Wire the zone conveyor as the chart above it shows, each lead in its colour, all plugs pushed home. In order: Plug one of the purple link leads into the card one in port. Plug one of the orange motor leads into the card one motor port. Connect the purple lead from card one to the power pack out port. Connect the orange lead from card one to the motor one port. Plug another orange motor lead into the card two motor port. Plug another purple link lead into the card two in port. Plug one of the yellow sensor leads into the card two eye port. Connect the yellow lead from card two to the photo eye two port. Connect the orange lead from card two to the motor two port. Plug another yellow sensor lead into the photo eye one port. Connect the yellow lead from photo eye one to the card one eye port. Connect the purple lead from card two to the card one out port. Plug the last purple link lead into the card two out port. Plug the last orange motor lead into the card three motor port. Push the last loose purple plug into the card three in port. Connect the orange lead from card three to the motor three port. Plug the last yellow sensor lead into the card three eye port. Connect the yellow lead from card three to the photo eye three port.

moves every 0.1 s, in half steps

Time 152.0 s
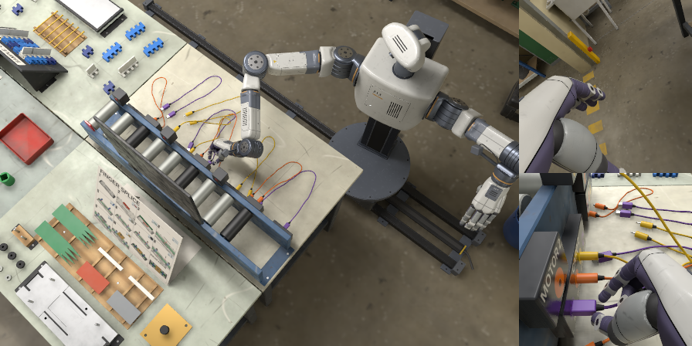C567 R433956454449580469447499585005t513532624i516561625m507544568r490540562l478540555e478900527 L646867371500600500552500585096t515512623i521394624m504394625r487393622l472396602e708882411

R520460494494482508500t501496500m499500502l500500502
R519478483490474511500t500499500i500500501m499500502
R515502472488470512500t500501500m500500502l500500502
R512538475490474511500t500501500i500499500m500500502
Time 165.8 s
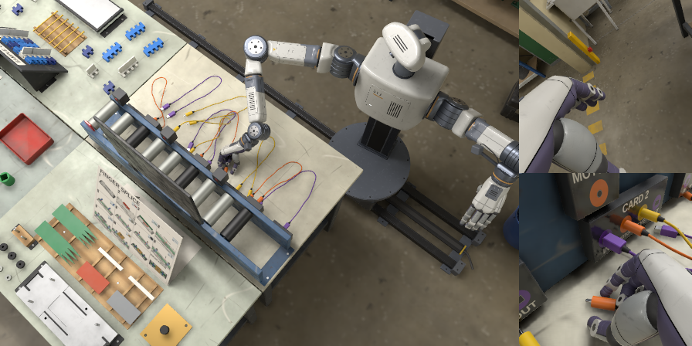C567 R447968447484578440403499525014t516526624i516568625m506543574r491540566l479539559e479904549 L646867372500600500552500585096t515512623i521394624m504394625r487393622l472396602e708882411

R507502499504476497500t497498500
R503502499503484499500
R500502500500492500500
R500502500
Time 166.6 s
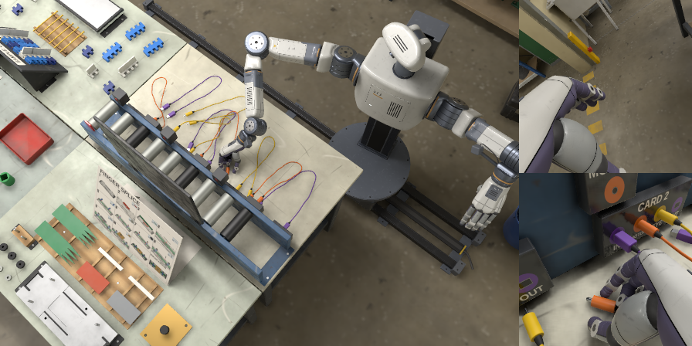C567 R449968447496579439400500508014t515526624i515567625m506543574r491540566l479539559e480905553 L646867372500600500552500585096t515512623i521394624m504394625r487393622l472396602e708882411

R493500514502476501500t500504500i500496500
R491500514500482500500t499504500i500496500
R493502506i500496500
R496502500t499503500i500496500
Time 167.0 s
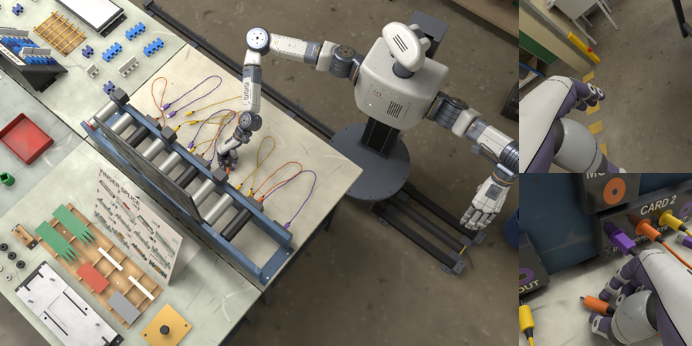C567 R448968449503579439400500496007t516531624i515562625m506543574r491540566l479539559e481905558 L646867372500600500552500585096t515512623i521394624m504394625r487393622l472396602e708882411

R496504498t499504500i500496500
Ri500495500
Rt499504500i500495500
R498506499t500507498i501493498m500500499r500500499
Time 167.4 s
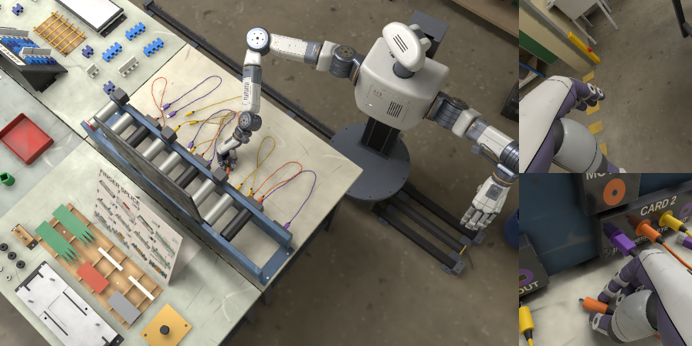C567 R447967449503579439400500496004t516532625i516559626m506543574r491540566l479539559e481905558 L646867372500600500552500585096t515512623i521394624m504394625r487393622l472396602e708882411

Rt501515495i503486495m500500497r500500497l500500498
Rt501521492i504481491l501500497
R500504500m500500497r500500497
R500500500t500522492i502479491m500500497r499500497l501501497
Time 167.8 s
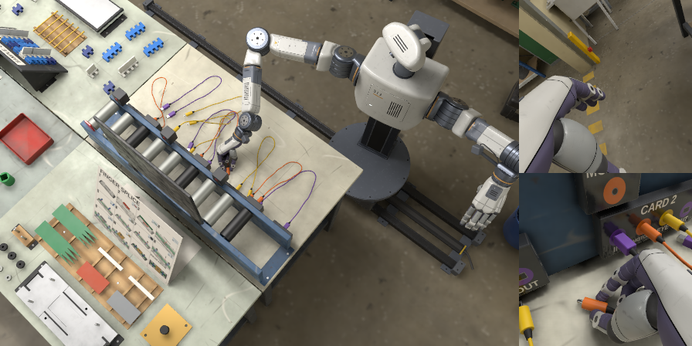C567 R448968449503579439400500496001t517535624i519558625m506543571r491540563l479539557e481905558 L647867372500600500552500585096t515512623i521394624m504394625r487393622l472396602e708882411

R498494499t500521492m501500497e501492498
R498482499t501520492m501500497r500500497l500500498
R500468500t505514496i496486494m500500497r500501497l500500498
R499442502500504500500t509508498i494492496m500500497l500500498
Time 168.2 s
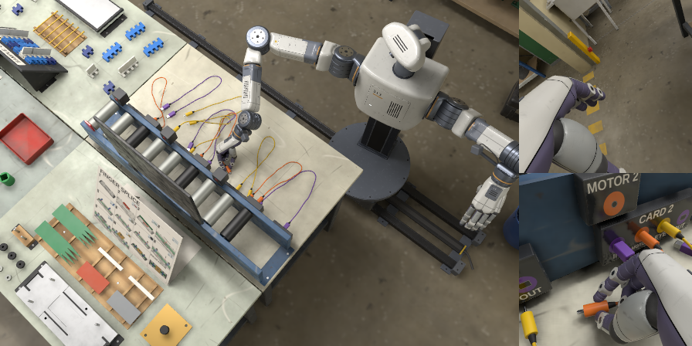C567 R447963449503580439400500496000t511535624i519557625m506543567r490541559l479539554e482904559 L646867372500600500552500585096t515512623i521394624m504394625r487393622l472396602e708882411

R496418505502512501500t510508498i496492497m500500497r500501497l500501498
R491420509502522501500i500491497
R490434513500530500500t503512496m500501498r500501498l500501499
R487456514500536500500t501513496i502488496l500501499
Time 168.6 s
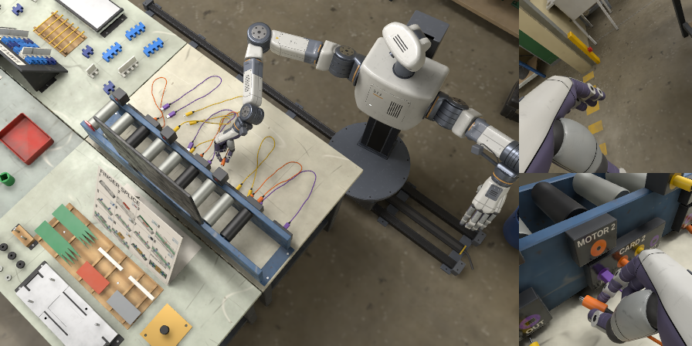C567 R445948451494580440401500511002t519534624i516559625m507544564r490541557l479540552e482902560 L646867372500600500552500585096t515512623i521394624m504394625r487393622l472396602e708882411

R484476515503538499500t500515495i502485495m500501499r499501499
R484484515503540499500t500517494i502483493m500501499r499501499l500501499e493480468
R484486515500540500500t500519493i503481492e494478466
R484484515500538500500t501521492i504479491r500501500
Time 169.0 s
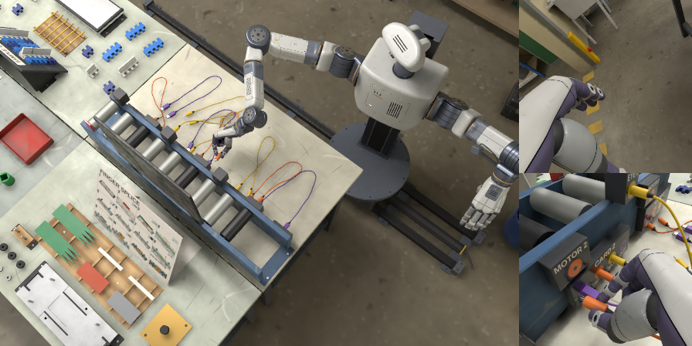C567 R442944455477580445408500539002t518535624i516558625m507545563r490543556l478542551e481898554 L646867372500600500552500585096t515512623i521394624m504394625r487393622l472396602e708882411

R484486515503538499500t501518494i503483493
R481484509503538499500t501515495i503485494
R478488501502534501500t501518494i503482493
R476494489502520501500t500516495i502484494
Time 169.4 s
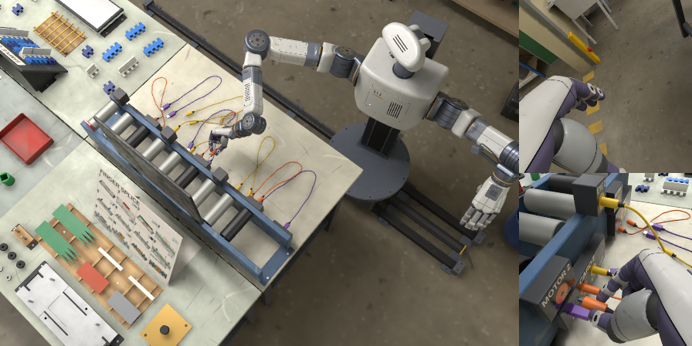C567 R436941457463581454423500563002t517535624i518558626m507545563r490543556l478542551e480895546 L646867372500600500552500585096t515512623i521394624m504394625r487393622l472396602e708882411

R478498481500508500500t500509498i500490497
R487500485500502500500
Rt502509497
R500498500t502510497
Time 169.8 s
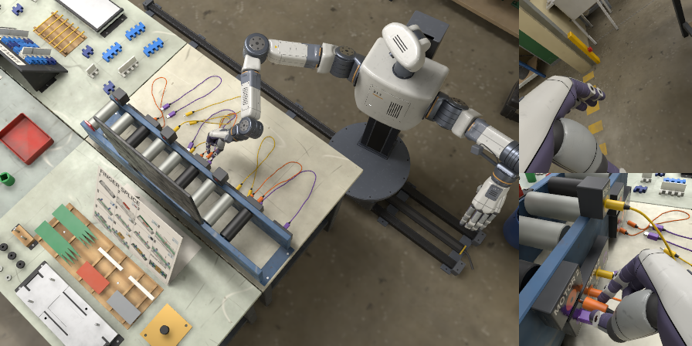C567 R434940455462581455424500565003t516534625i516558626m507545563r490543556l478542551e479894541 L646867372500600500552500585096t515512623i521394624m504394625r487393622l472396602e708882411

hold
hold
hold
R498500499500496500500
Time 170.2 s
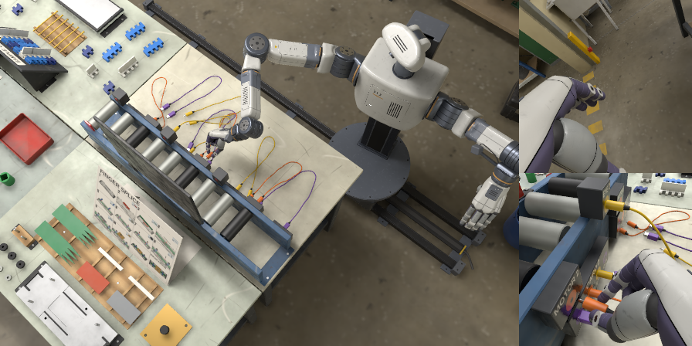C567 R434940455462581455424500565002t517534625i516558626m507545563r490543556l478542551e479894541 L646867372500600500552500585096t515512623i521394624m504394625r487393622l472396602e708882411

R496500498500490500500
R496500498500488500500
R496500498500490500500
R496500494500494500500
